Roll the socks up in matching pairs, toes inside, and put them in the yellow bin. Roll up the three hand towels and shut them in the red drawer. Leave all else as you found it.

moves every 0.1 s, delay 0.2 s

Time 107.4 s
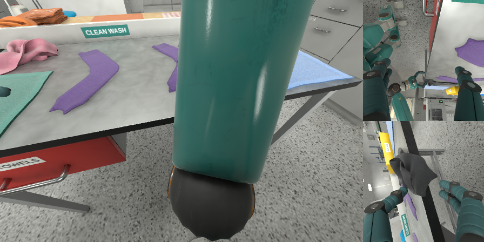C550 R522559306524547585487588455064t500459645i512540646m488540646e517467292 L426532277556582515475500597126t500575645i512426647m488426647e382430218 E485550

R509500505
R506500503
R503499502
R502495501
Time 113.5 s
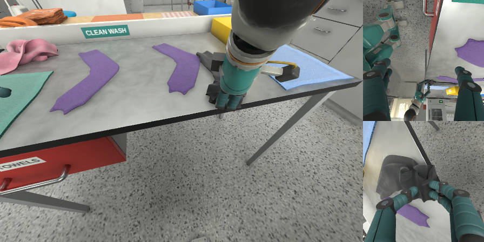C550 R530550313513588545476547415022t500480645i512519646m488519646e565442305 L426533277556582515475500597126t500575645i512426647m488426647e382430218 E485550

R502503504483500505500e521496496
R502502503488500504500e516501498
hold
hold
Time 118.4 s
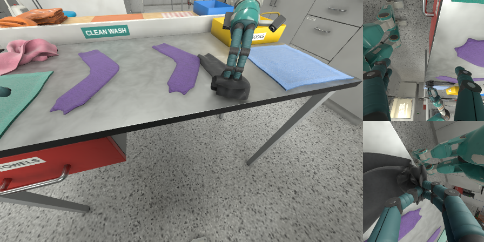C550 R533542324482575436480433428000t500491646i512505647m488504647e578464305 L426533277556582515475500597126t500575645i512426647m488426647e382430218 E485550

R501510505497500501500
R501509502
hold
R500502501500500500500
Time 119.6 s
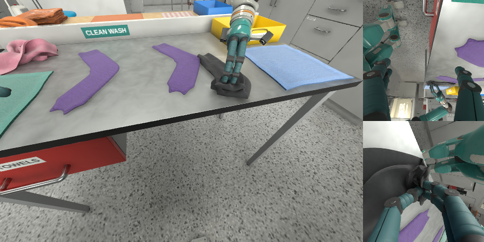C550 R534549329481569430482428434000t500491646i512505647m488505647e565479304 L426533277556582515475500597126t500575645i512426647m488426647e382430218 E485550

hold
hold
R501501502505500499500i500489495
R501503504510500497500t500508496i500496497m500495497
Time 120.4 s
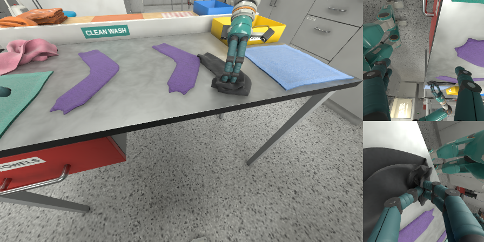C550 R535550333484578440479438424000t500490646i512507647m488506647e572473305 L426533277556582515475500597126t500575645i512426647m488426647e382430218 E485550

R501500503512500497500t500487501i500506500m500507500e514479499
R502501503511500497500t500489501
R502501504511500497500t500490501
R501502503511500497500t500492501
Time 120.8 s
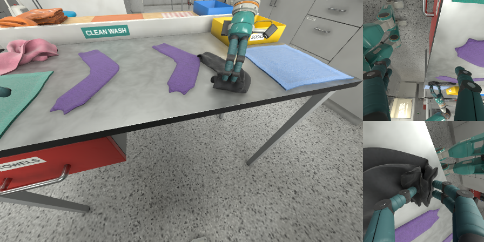C550 R535550334487588454477453415032t500476644i512526647m488526647e579464305 L426533277556582515475500597126t500575645i512426647m488426647e382430219 E485550

R501502503511500497500t500493502
R501502503511500497500
R501501502511500497500e504484499
R501500501510501497500t500497502
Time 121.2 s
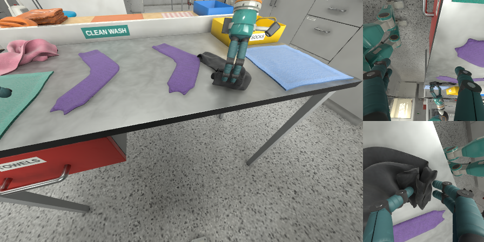C550 R536550336491594468475467409038t500471644i512526646m488526647e583458304 L426533277556582514475500597126t500575645i512426647m488426647e383430219 E485550

R500500501506500498500t500499501
Rt500501501
Rt500502500
Rt500502500
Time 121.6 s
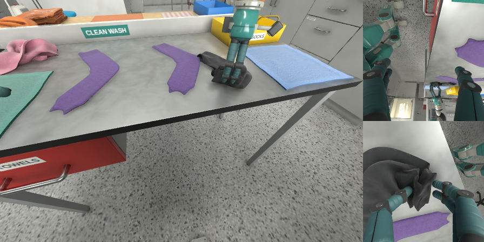C550 R536550337495598483474483405041t500468646i512526646m488526647e585452304 L426533277556582515475500597126t500575645i512426647m488426647e382430218 E485550

Rt500503500
hold
Rt500503499
hold
Rt500502499
R500498499501500499500
R500495498503500499500
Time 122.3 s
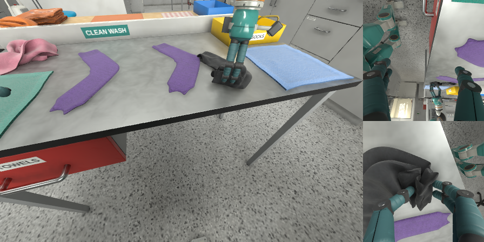C550 R536550337495598483474483405036t500473646i512526646m488526647e585452304 L426533277556582515475500597126t500575645i512426647m488426647e382430218 E485550

R499490497505500499500
R498486495506500498500
R498485494507500498500
R498485495507500498500
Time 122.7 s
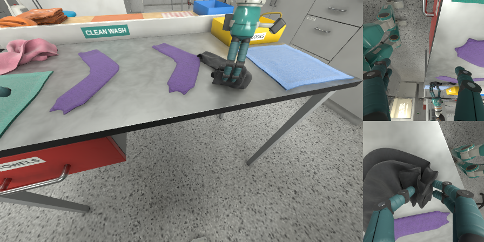C550 R536548336496599486474486405035t500474645i512526646m488526647e586449303 L426533277556582515475500597126t500575645i512426647m488426647e382430218 E485550

R498487496506500498500e500482496
R499490497505500499500
R500494498503500499500
hold
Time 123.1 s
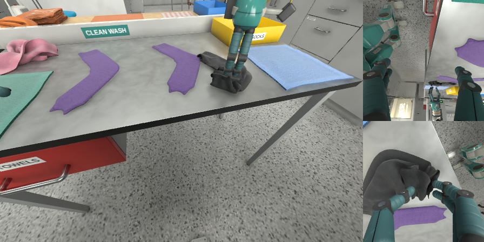C550 R535542334499600496474496404035t500474645i512526646m488526647e587441301 L426533277556582515475500597126t500575645i512426647m488426647e382430218 E485550

hold
R499500500
R498500500500501500500t500499500
R496501500502503500500
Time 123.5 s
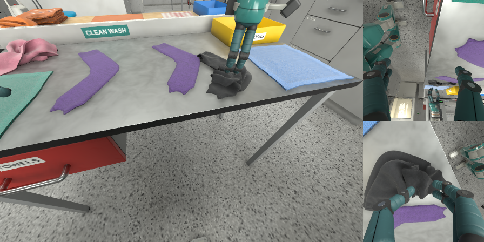C550 R535540333500600500473500404035t500474645i512526646m488526647e587439300 L426533277556582515475500597126t500575645i512426647m488426647e382430218 E485550

R493503501503505499500
R490505501505508498500
R489507501506510497500
R491508501507510497500
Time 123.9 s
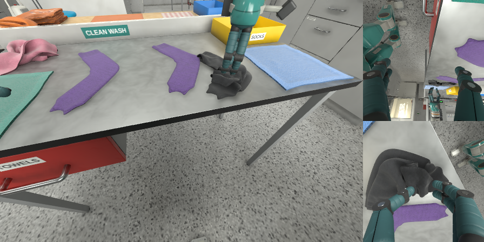C550 R533541334501600503468503405036t500473645i512526646m488526647e585439301 L426533277556582515475500597126t500575645i512426647m488426647e382430218 E485550

R494508501506509498500
R497509500504506499500
R499510500
R500512500
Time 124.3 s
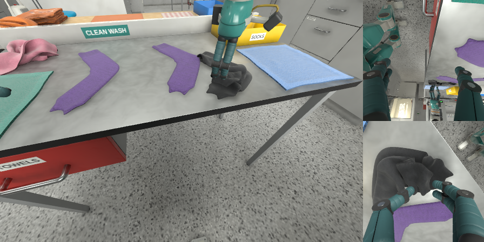C550 R530544334506599512455513412036t500473645i512526646m488526647e579439303 L426533277556582515475500597126t500575645i512426647m488426647e382430218 E485550

R500512500
R500510500e494503502
R500506500e495501501
hold
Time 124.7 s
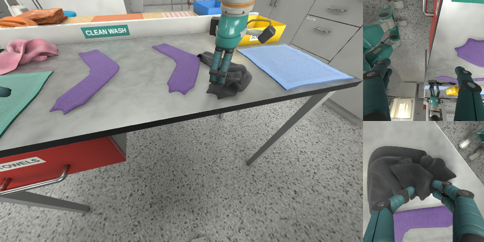C550 R530549334506599512454513412036t500473645i512526646m488526647e577442304 L426533277556582515475500597126t500575645i512426647m488426647e382430218 E485550

hold
R500501500
hold
R500500500t500505500i500495500m500495500
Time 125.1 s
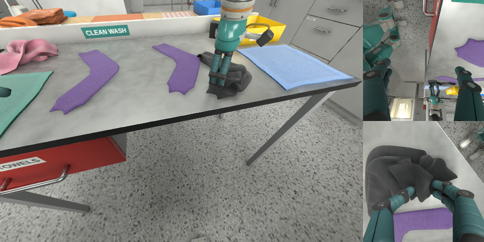C550 R530550334506599512454513412036t500473645i512526646m488526647e576442304 L426533277556582515475500597126t500575645i512426647m488426647e382430218 E485550

hold
Rm500495500
Rt500505500i500495500m500495500
Rt500505500i500495500m500495500
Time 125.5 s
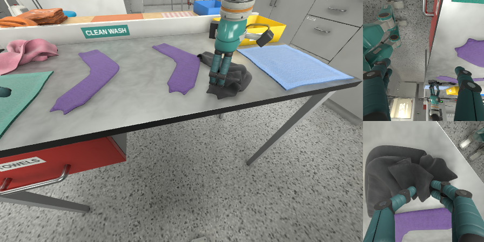C550 R530550334506599512454513412028t500477645i512522646m488522647e576442304 L426533277556582515475500597126t500575645i512426647m488426647e382430218 E485550

Ri500495500m500495500
Rt500505500i500495500m500495500
Rt500504500i500495500m500495500
Rt500504500i500495500m500495500
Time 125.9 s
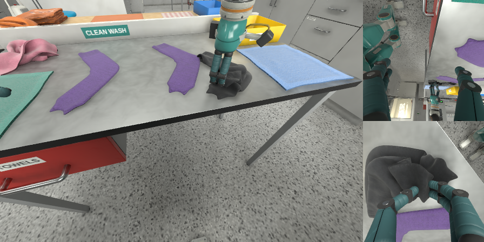C550 R530550334506599512454513412018t500482645i512517646m488517647e576442304 L426533277556582515475500597126t500575645i512426647m488426647e382430218 E485550

Rt500505500i500495500m500495500
Ri500495500m500495500
Rt500505500i500495500m500495500
Rt500505500i500495500m500495500
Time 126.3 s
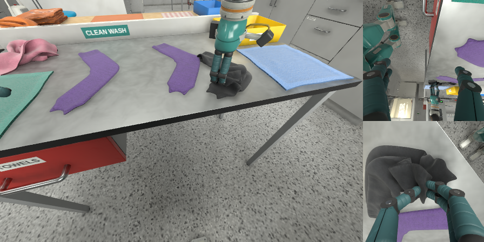C550 R530550334506599512454513412008t500487645i512512647m488512647e576442304 L426533277556582515475500597126t500575645i512426647m488426647e382430218 E485550

Rt500505500i500494500m500494500
Rt500506499i500494499m500494499
Rt500502499i500493499m500492499
Ri500492499m500492499
Rt500507497i500494497m500494497
Rt500513495i500492496m500491496
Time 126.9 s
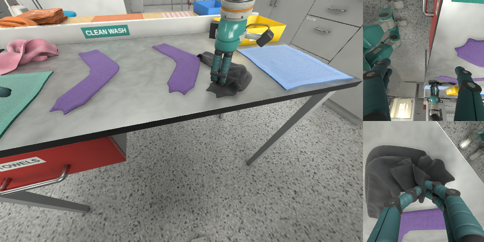C550 R530550334506599512454513412002t500488647i512507648m488507648e576442304 L426533277556582515475500597126t500575645i512426647m488426647e382430218 E485550

Rt500517493i500490494m500489494
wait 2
R499497498
R498494497
R497491495
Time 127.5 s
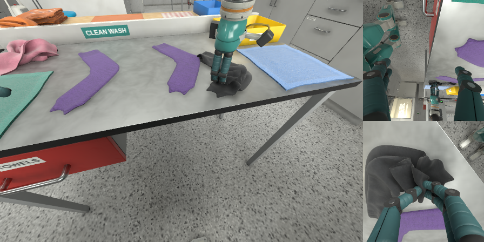C550 R530550334506599512454513412000t500489647i512506647m488507648e576442304 L426533277556582515475500597126t500575645i512426647m488426647e382430218 E485550

R496490493
R495492492
R495496491
R494500490
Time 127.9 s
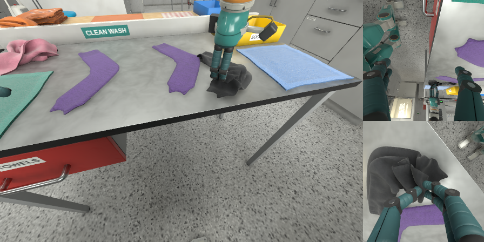C550 R528546331506599512454514412000t500489647i512506647m488507648e576439303 L426533277556582515475500597126t500575645i512426647m488426647e382430218 E485550

R493501490
R493503490
R493505489
R494505491
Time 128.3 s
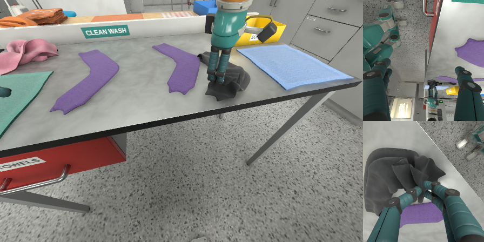C550 R526546327506599512454514412000t500489647i512506647m488507648e575438303 L426533277556582515475500597126t500575645i512426647m488426647e382430218 E485550

R495504494
R497503496
hold
hold
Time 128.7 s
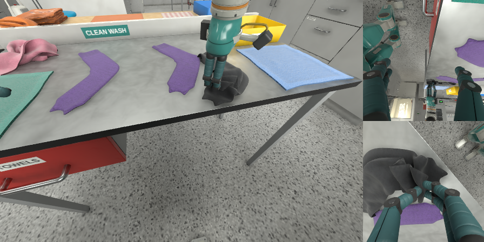C550 R523548324506599512454513412000t500489647i512506647m488507648e572439304 L426533277556582515475500597126t500575645i512426647m488426647e382430218 E485550

hold
R498501497499500501500
R495502493497500502500
R494503491496500502500
R494502492496501502500
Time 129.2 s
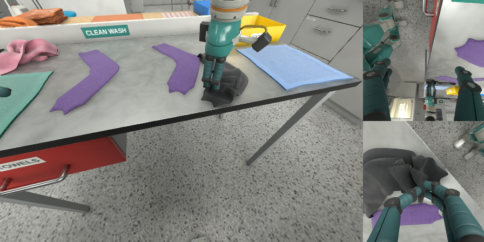C550 R523549322505599511454512412000t500489647i512506647m488507648e572440304 L426533277556582515475500597126t500575645i512426647m488426647e382430218 E485550

R496501495
R499501499499500500500
hold
R500500500
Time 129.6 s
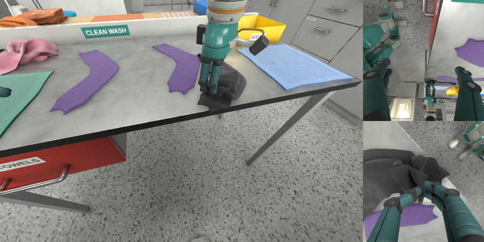C550 R520549320503600506453507412000t500489647i512506647m488507648e572441304 L426533277556582515475500597126t500575645i512426647m488426647e382430218 E485550

Ri500490496m500489495
Rt500508495i500496497m500496496
Rt500496498i500508499m500507498
Rt500488499i500516499m500515499
Rt500486500i500517500m500516500
hold
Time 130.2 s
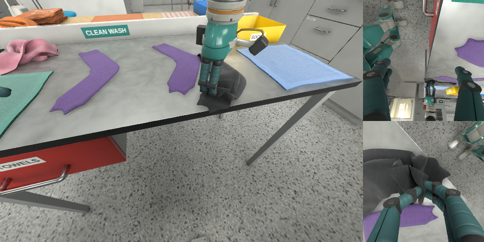C550 R520549320503600506454507412002t500489645i512508647m488508647e572441304 L426533277556582515475500597126t500575645i512426647m488426647e382430218 E485550

Rt500495500i500505500m500505500
Rt500499500i500501500
hold
hold
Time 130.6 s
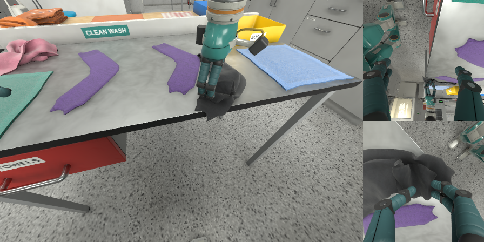C550 R520549320503600506454507412030t500476645i512523647m488523647e572441304 L426533277556582515475500597126t500575645i512426647m488426647e382430218 E485550

R501498501t500496500i500504500m500505500
R501496502499500501500t500495500i500505500
R502494503498500502500
R503494504497500502500t500498500e506497498
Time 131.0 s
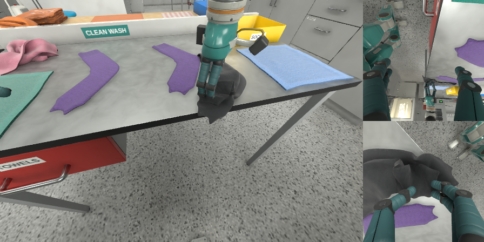C550 R521549320503600506454507412031t500475646i512524647m488523647e572441304 L426533277556582515475500597126t500575645i512426647m488426647e382430218 E485550

R503493505497500501500
R503492505497500501500
R503494503
R502496502499500501500
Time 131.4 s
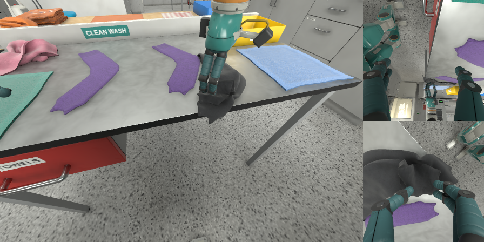C550 R522547322501600503454503411040t500471646i512528647m488528647e575440303 L426533277556582515475500597126t500575645i512426647m488426647e382430218 E485550

hold
R500500501499500500500
R500500500
hold
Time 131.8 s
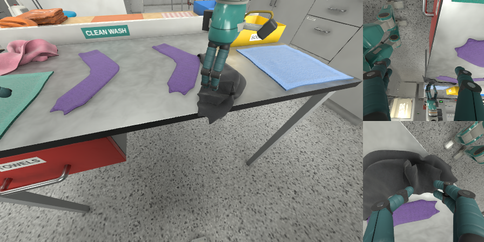C550 R522545322500600500454500411040t500471646i512528647m488528647e577440303 L426533277556582515475500597126t500575645i512426647m488426647e383430218 E485550

Rt500503500i500497500m500497500
R499501497t500504499m500497499
R498501494t500503500m500498500
R496502491t500504499i500497499m500497499
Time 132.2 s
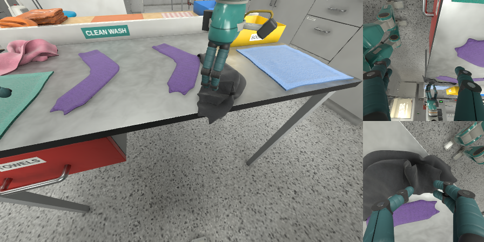C550 R522545322500600500454500411038t500472646i512527647m488527647e577440303 L426533277556582515475500597126t500575645i512426647m488426647e383430218 E485550

R496504490t500499500i500499500m500501500
R496506491t500499500m500500501
R497506492m500500501
R498507494
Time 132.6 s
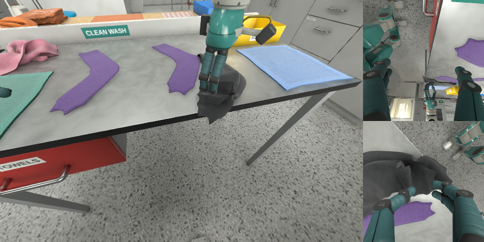C550 R521546319500600500454500411032t500475645i512524646m488525646e576440303 L426533277556582515475500597126t500575645i512426647m488426647e383430218 E485550

R499507497
R500508499
R500509500
R500509500
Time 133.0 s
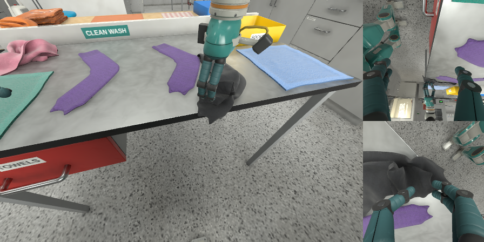C550 R520548316500600500454500411034t500474645i512525646m488525647e575441304 L426533277556582515475500597126t500575645i512426647m488426647e383430218 E485550

R500506500
R500503500
R500501500
hold
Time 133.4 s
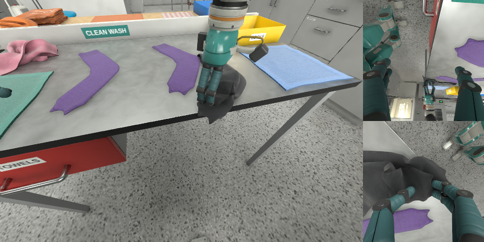C550 R520552316500600499454500411034t500474645i512525646m488525647e574444304 L426533277556582515475500597126t500575645i512426647m488426647e383430218 E485550

hold
Rt500503500i500496500m500495499
Rt500504500i500495500
Rm500494499
Rt500504500i500495500m500495500
Rt500504500i500495500
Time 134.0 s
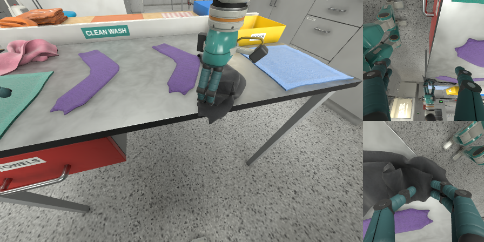C550 R520552316500600500454500411027t500477645i512521646m488521646e574444304 L426533277556582515475500597126t500575645i512426647m488426647e383430218 E485550

Rt500504500m500496500
Rt500504500i500495500m500496500
Rt500504500i500495500m500496500
Rt500504500i500495500m500496500
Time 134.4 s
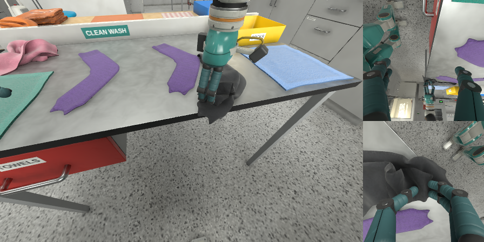C550 R520552316500600500454500411018t500481645i512516646m488516646e574444304 L426533277556582515475500597126t500575645i512426647m488426647e383430218 E485550

Rt500504500i500495500m500496500
Rt500504500i500495500m500496500
Rt500504500i500495500m500496500
Rt500504500i500495500m500496500
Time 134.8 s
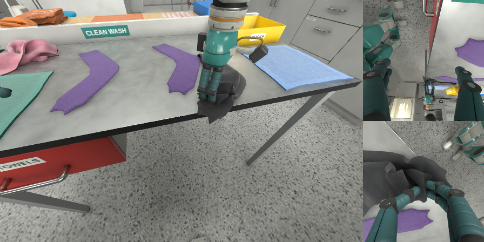C550 R520552316500600500454500411009t500486645i512511647m488512646e574444304 L426533277556582515475500597126t500575645i512426647m488426647e383430218 E485550

Rt500504500i500495500m500495500
Rt500504500i500495500m500495500
Rt500504500i500495500m500495500
Rt500505500i500495500m500495500
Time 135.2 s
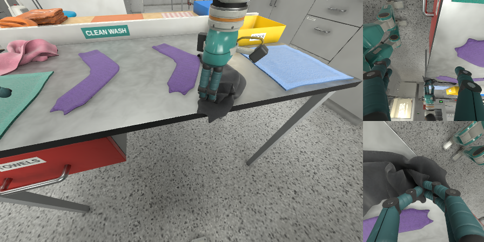C550 R520552316500600500454500411000t500490645i512506647m488508647e574444304 L426533277556582515475500597126t500575645i512426647m488426647e383430218 E485550

Rt500506500i500495499m500494500
Rt500503499i500496498m500497499
Rt500509496i500491496m500493497
Rt500513494i500488495m500489495
Rt500515494i500487495m500488495
Rt500514493m500489495
Ri500488494
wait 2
R500496500e498494500
R499492499
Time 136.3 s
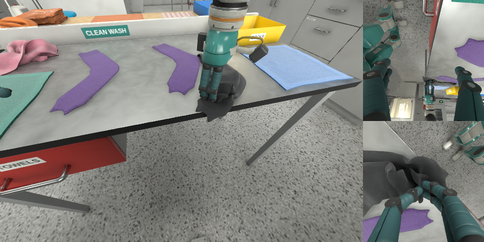C550 R520552316500600500454500411000t500491646i512503648m488504647e574444304 L426533277556582515475500597126t500575645i512426647m488426647e383430218 E485550

R498489497
R498487496
R497489494
R496493493
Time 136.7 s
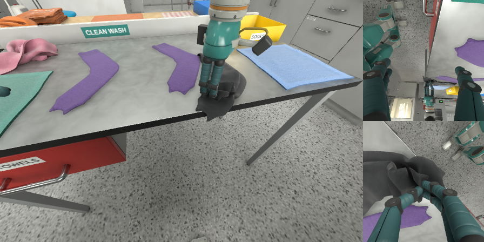C550 R520548316500600500454500411000t500491646i512503648m488504647e574441304 L426532277556582515475500597126t500575645i512426647m488426647e382430218 E485550

R496498493
R496501492
R494503490
R494504489
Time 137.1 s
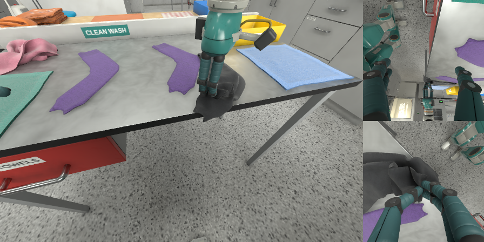C550 R518546313500600500454500411000t500491646i512503648m488504647e574438304 L426532277556582515475500597126t500575645i512426647m488426647e382430218 E485550

R495505490
R496505492
R498503496
hold
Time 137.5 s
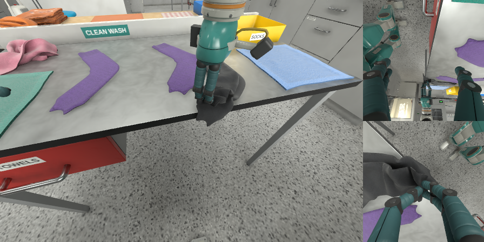C550 R516548308500600499454500411000t500491646i512503648m488504647e571439304 L426532277556582515475500597126t500575645i512426647m488426647e382430218 E485550

hold
hold
hold
hold
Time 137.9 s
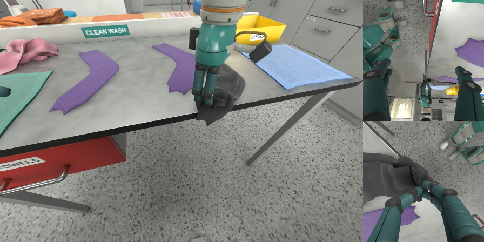C550 R516548308500600499454500411000t500491646i512503648m488504647e570439304 L426532277556582515475500597126t500575645i512426647m488426647e382430218 E485550

hold
hold
hold
hold
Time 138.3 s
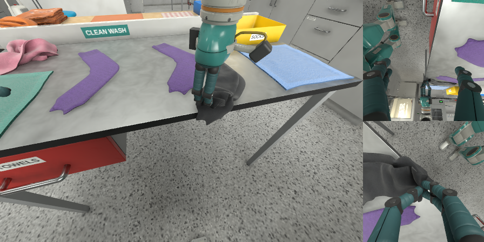C550 R516548308500600499454499411000t500491646i512503648m488504647e570439304 L426532277556582515475500597126t500575645i512426647m488426647e382430218 E485550

hold
R498501496504499498500
R496501492508498497500
R494500490509498496500
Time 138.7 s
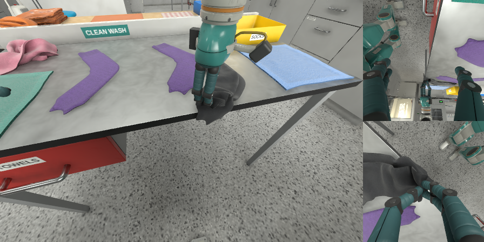C550 R516548308500600500454500411000t500491646i512503648m488504647e570439304 L426532277556582515475500597126t500575645i512426647m488426647e382430218 E485550

R495500491508498496500
R497501495
hold
R500500500501500500500
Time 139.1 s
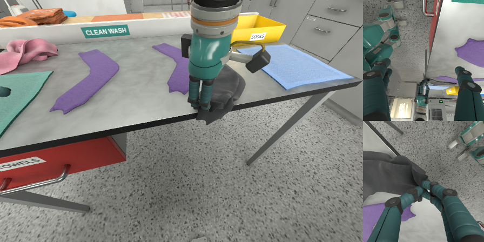C550 R514548304506599512457513411000t500491646i512503648m488503647e562437304 L426532277556582515475500597126t500575645i512426647m488426647e382430218 E485550

Re497497499
R500500500
hold
hold
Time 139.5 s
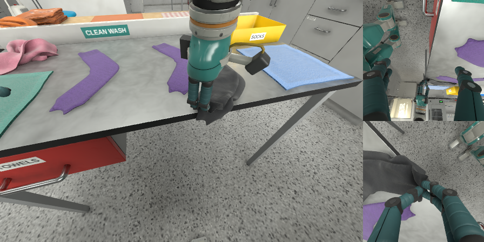C550 R514548304506599513457514411000t500491646i512503648m488503647e561437304 L426533277556582515475500597126t500575645i512426647m488426647e382430218 E485550

hold
Rt500512494i500491495m500493496
Rt500501498i500502498m500503499
Rt500489499i500515499m500515500
Rt500485500i500519500m500519500
Rt500485500i500518500m500518500
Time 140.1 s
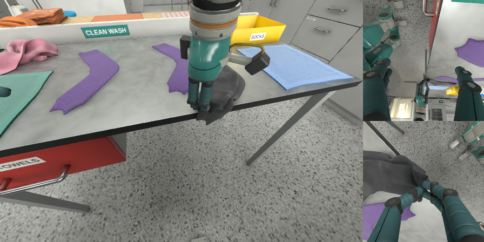C550 R514549304506599513457514411000t500491646i512504647m488504647e561437304 L426533277556582515475500597126t500575645i512426647m488426647e382430218 E485550

Rt500492500i500510500m500510500
Rm500504500
Ri500501500
hold
